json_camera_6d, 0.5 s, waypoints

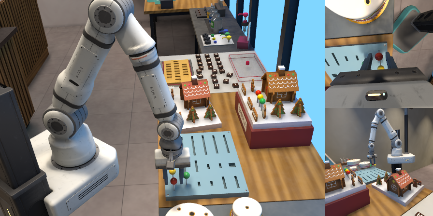R 38 242 1150, 6 84 54, -100 6 1, 39. Base. Camera 874, -6 -84 -54
{"arm": {"position": [0.038, 0.242, 1.150], "rotation": [0.022, 0.538, -0.843, -0.998, 0.064, 0.015], "gripper": 0.039}, "base": [0.000, 0.000, 0.000]}

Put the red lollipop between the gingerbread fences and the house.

{"arm": {"position": [0.038, 0.243, 1.151], "rotation": [0.021, 0.537, -0.843, -0.998, 0.064, 0.015], "gripper": 0.019}, "base": [0.000, 0.000, 0.000]}
